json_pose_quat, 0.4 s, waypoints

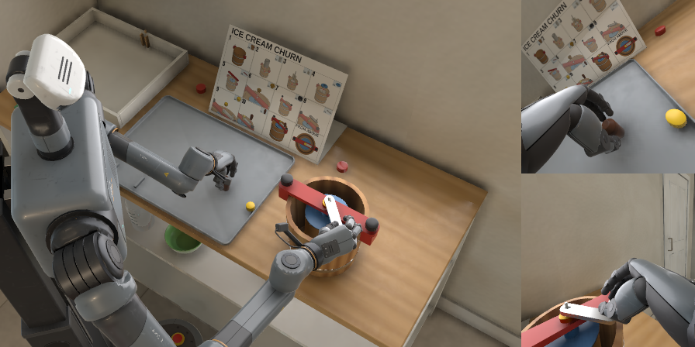R 622 -43 249, 39 71 -59, 91 -21 35, 13, tips 17 32 123, 25 62 125, 6 62 125, -13 40 67. L 393 308 53, 1 0 -100, -62 -78 -1, 38, tips 16 -20 124, 26 -74 125, 6 -74 125, -13 -40 67. Base. Camera 260 -834 1572, 13 59 -79, 97 -23 -2
{"right": {"position": [0.622, -0.043, 0.249], "rotation": [0.137, -0.647, -0.614, -0.432], "gripper": 0.013, "thumb": [0.017, 0.032, 0.123], "index": [0.025, 0.062, 0.125], "middle": [0.006, 0.062, 0.125], "ring": [-0.013, 0.040, 0.067]}, "left": {"position": [0.393, 0.308, 0.053], "rotation": [0.003, -0.944, 0.330, -0.002], "gripper": 0.038, "thumb": [0.016, -0.020, 0.124], "index": [0.026, -0.074, 0.125], "middle": [0.006, -0.074, 0.125], "ring": [-0.013, -0.040, 0.067]}, "base": [0.000, 0.000, 0.000]}

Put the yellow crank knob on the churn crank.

{"right": {"thumb": [0.017, 0.033, 0.123], "middle": [0.006, 0.061, 0.124], "ring": [-0.013, 0.040, 0.066]}, "left": {"position": [0.397, 0.303, 0.083], "rotation": [0.004, -0.943, 0.332, -0.002], "gripper": 0.034, "thumb": [0.017, -0.024, 0.123], "index": [0.026, -0.072, 0.125], "middle": [0.006, -0.072, 0.124]}, "base": [0.000, 0.000, 0.001]}
